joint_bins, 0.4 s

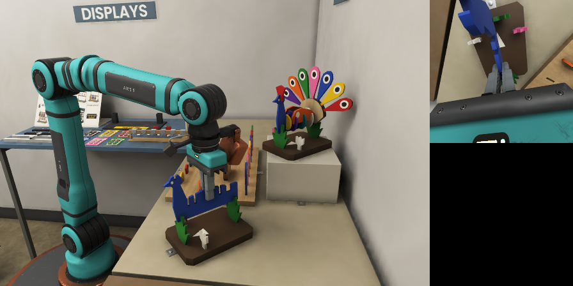R joints 47 -1 99 0 81 -65, 462 -427 976, 0 0 -100, -32 95 0, 5. Camera 332 -1068 1351, 22 91 -35, 97 -24 -4

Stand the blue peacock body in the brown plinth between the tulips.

128 128 131 128 125 128 1
